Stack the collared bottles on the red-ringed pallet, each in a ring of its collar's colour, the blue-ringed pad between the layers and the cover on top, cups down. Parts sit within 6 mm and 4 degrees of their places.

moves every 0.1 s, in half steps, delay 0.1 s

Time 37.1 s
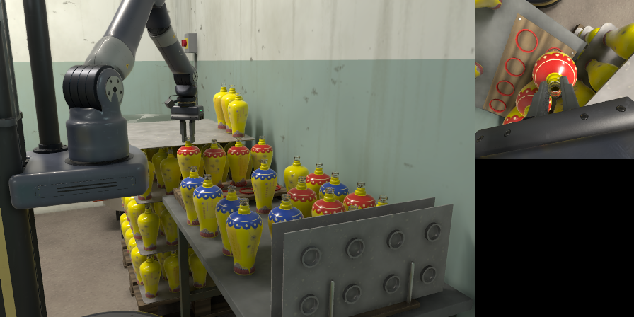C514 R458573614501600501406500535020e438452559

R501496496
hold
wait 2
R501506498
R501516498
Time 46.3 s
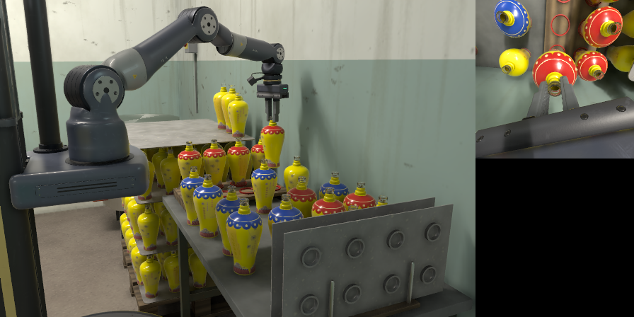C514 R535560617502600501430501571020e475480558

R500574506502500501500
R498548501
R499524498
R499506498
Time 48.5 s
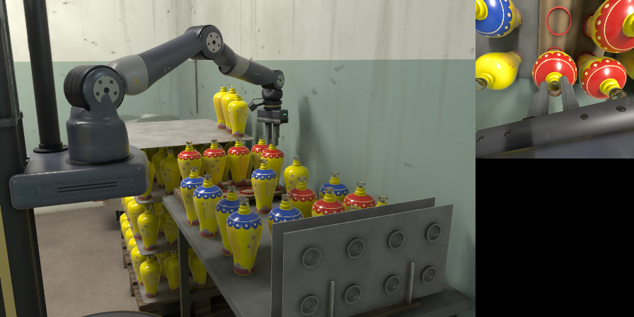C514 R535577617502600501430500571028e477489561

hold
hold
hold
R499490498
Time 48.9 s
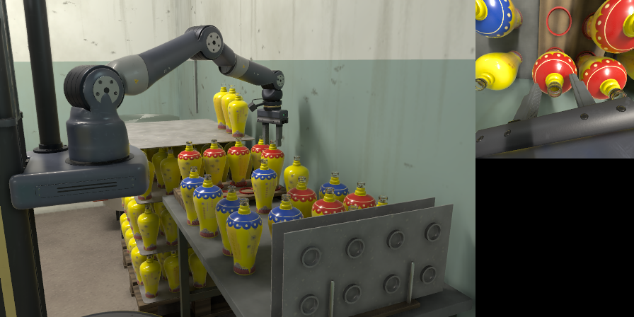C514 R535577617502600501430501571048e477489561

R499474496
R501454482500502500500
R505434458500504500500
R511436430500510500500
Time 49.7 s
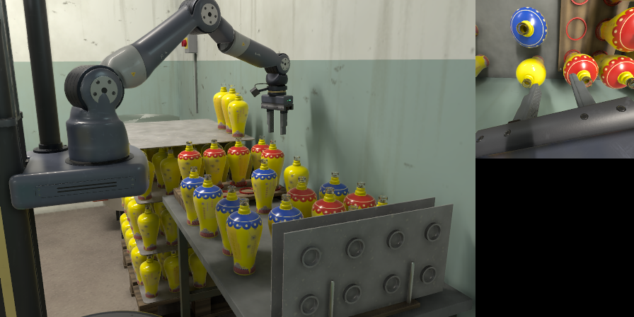C514 R538563594502600501439500579048e476467545

R514510388498518499500
R516512388499520502500
R516514388499520502500
R514512388500522500500
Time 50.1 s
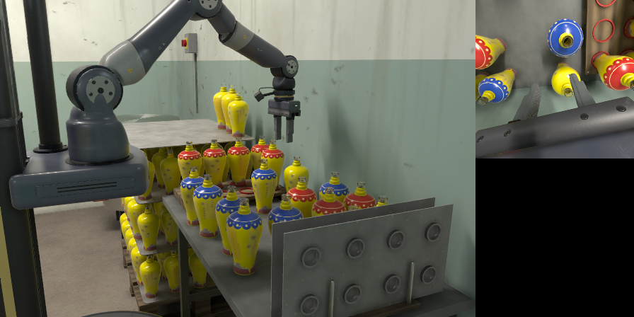C514 R541566570501600501451500587048e479461533

R513512390500522500500
R516514388498522501500
R516516388498522501500
R514518394500522500500
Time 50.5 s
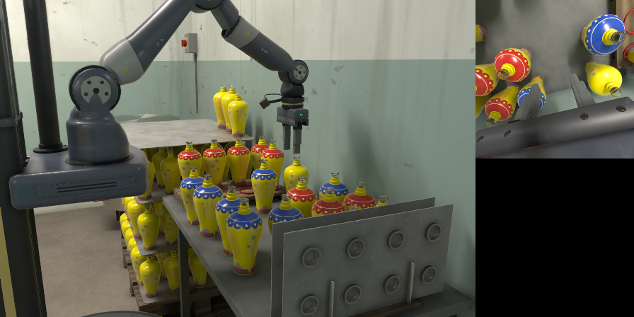C514 R544569546501600500466500594048e482458522

R513524398500522500500
R509528420500518500500
R507528450498510499500
R502518478498504499500
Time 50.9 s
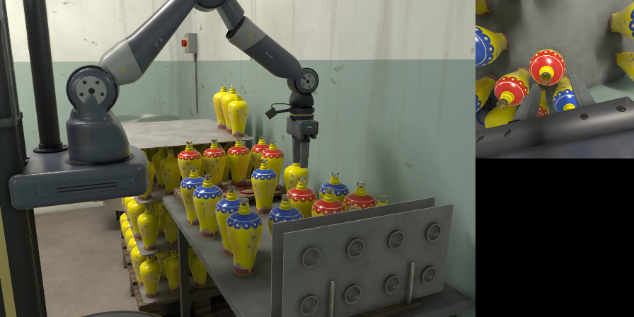C514 R547575526500600500480500598048e485460514

R500508492
hold
hold
hold
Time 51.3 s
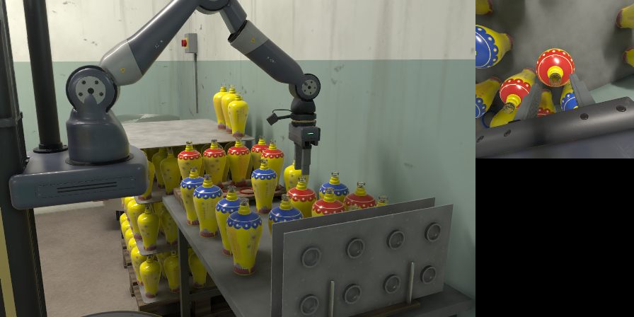C514 R547577524501600500481500598048e486461513

hold
hold
R498498501
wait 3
R501518498
R501538498
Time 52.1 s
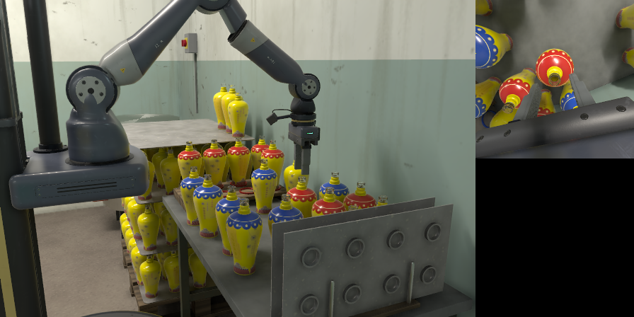C514 R547577525501600500481501598048e486461513

R499542498
R498528499
R498514499
R500504500
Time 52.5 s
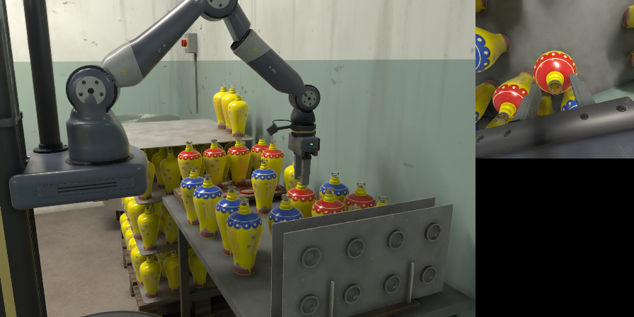C514 R547585525500600500481500598048e489465514

hold
hold
R499498498500500500460
R499498498500500500460
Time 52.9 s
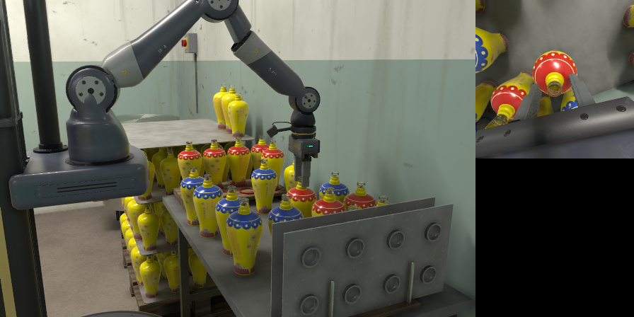C514 R547586525500600500481501598047e489466514

R498498499500500500460
R498498499501500498462
hold
hold
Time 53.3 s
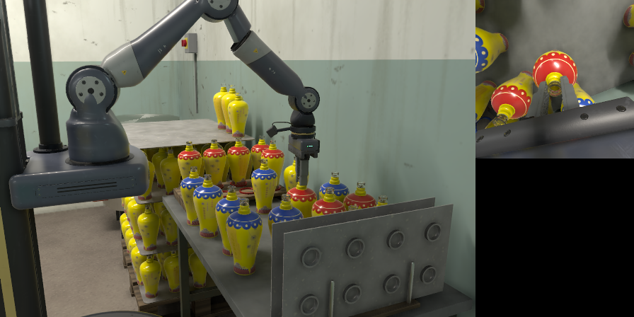C514 R547586525501600500481500598021e489465514

R498496499
R493486502
R483470508500498500500
R459452520500494500500
R440440531500490500500
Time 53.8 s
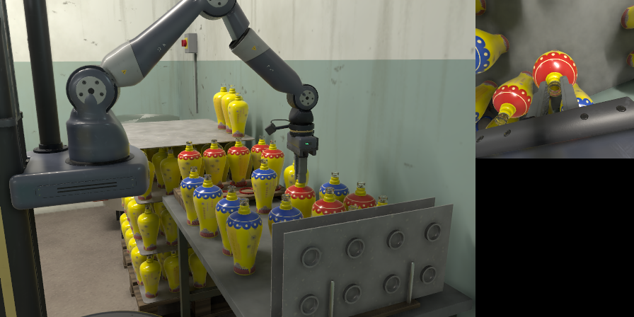C514 R545582526501600500480500598021e485460515

R426436542500486500500
R422438549500484500500
R425440554499482502500
R428440559499480502500
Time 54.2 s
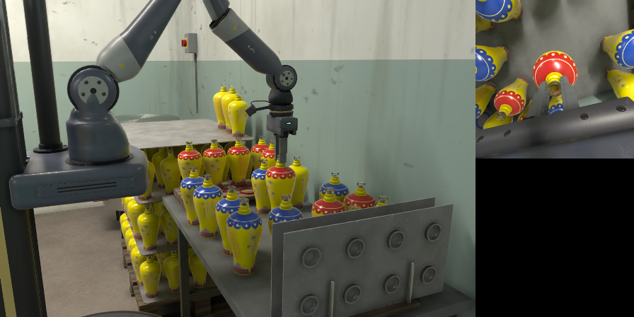C514 R529569536501600500469501595021e471447519

R435440565502478501500
R439440571502478501500
R446440577500476500500
R453442581500476500500
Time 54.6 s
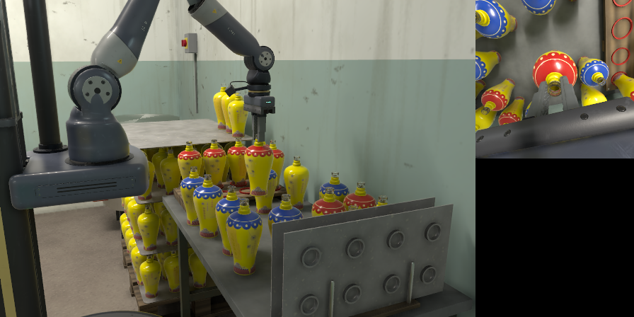C514 R515556551501600500454501589021e458440523

R462444585500478500500
R470446587500478500500
R478452596502478501500
R487462602502478501500
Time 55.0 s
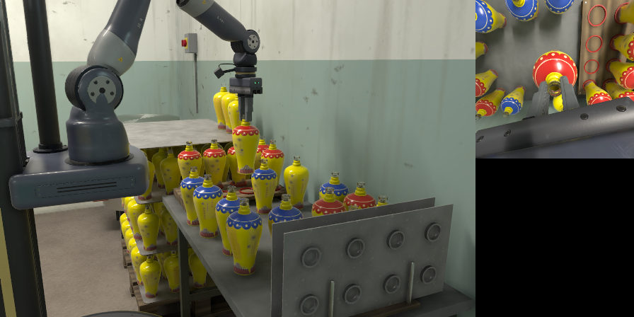C514 R508544571501600499439501579021e452439529

R497480605500480500500
R505496605500484500500
R513524599502486499500
R516550585502490499500
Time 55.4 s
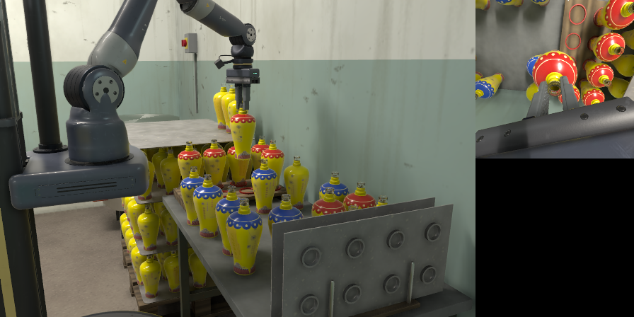C514 R508542594500600499429501570021e455447541

R517574567502492501500
R514590547
R509598529501498498500
R505592514501498498500
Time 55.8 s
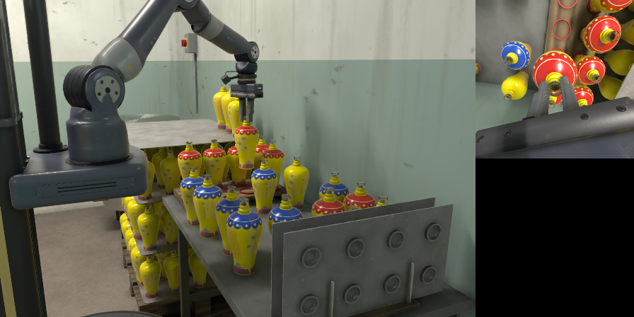C514 R512559608500600500425500566021e462461553

R503568503
R502540499
R501516498
hold
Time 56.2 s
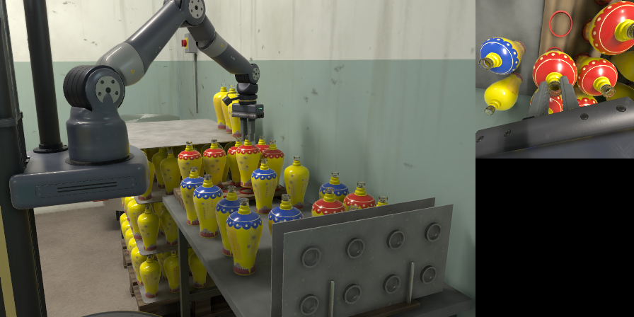C514 R512573609501600500425501566021e465466556

hold
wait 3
R499496496
hold
hold
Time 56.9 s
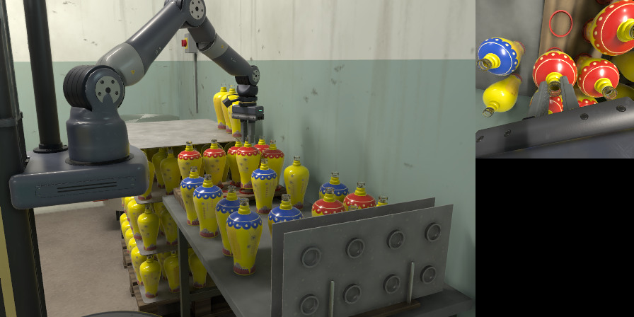C514 R512573609501600500425501566021e465466556

hold
R501508498
R501516498
R501518498
R501514498
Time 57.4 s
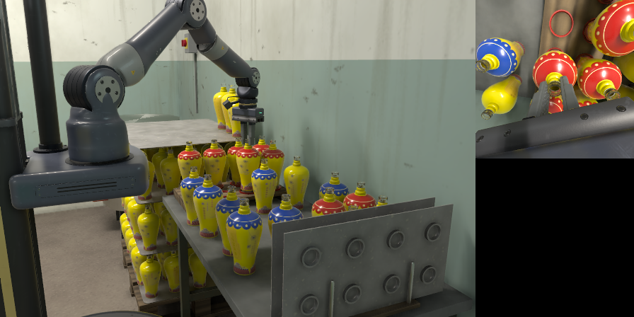C514 R512576609501600500425501566021e466468557

R499508498
hold
hold
R499500498500500500527
hold
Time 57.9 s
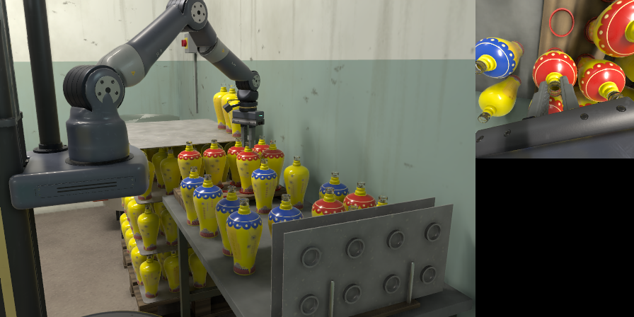C514 R513577609501600500425501566021e466469558

hold
hold
R499498498
hold
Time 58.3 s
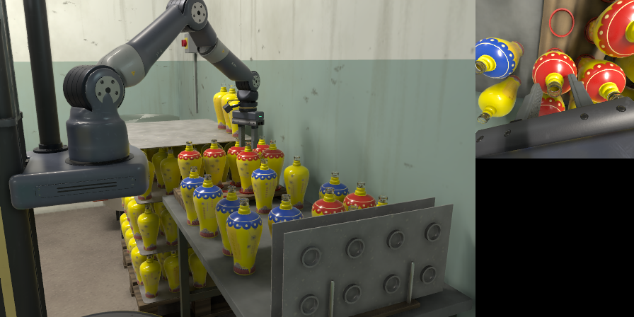C514 R512578609501600500425501566048e466469558

R499490496
R501478496
R506458485500502500500
R513438468500506500500
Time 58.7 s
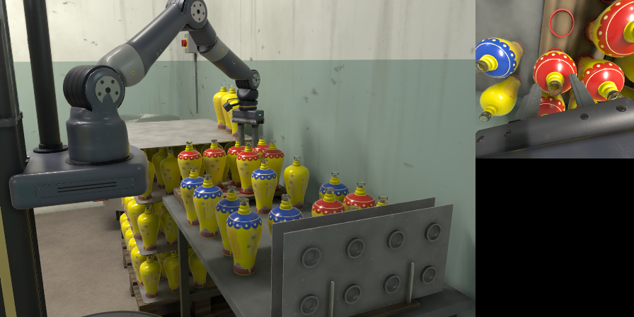C514 R513575609501600500425501566048e466466556

R523436446500512500500
R531452423500516500500
R539472411500518500500
R543490404500520500500
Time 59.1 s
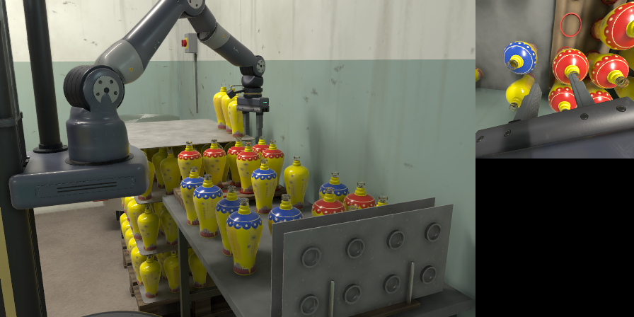C514 R518563595501600500432501573048e466457545

R543502404500520500500
R543506402500522500500
R543508402500522500500
R543510404500522500500
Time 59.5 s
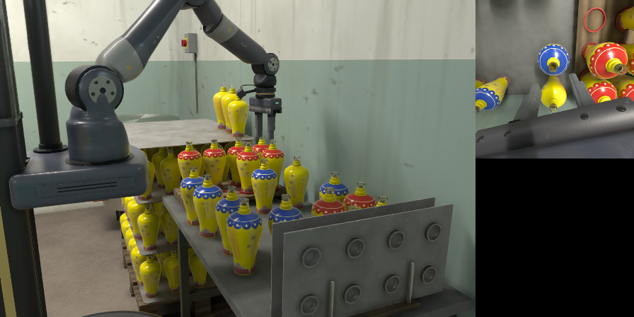C514 R528564574501600500444500583048e471454535

R543508404500522500500
R543508404500522500500
R543510404498524499500
R540510405498524499500
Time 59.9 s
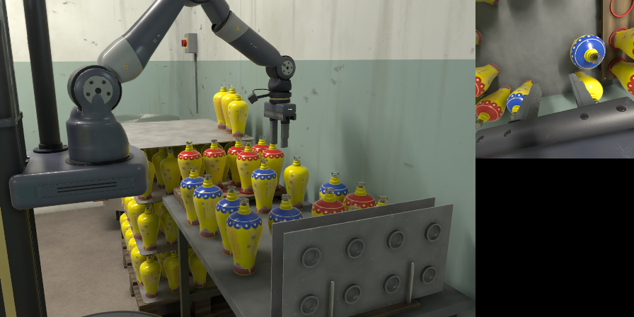C514 R537566553500600500459500591048e477455525

R542508406500522500500
R543508404501522498500
R542508406501522498500
R543508402500522500500
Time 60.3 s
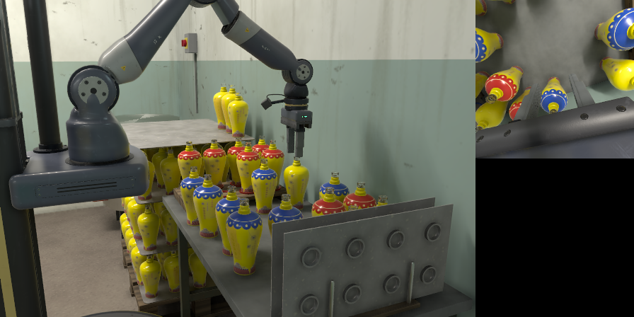C514 R546568532501600500476500597048e482457515

R542510406498520499500
R542512406498520499500
R540518407500520500500
R538522413500518500500
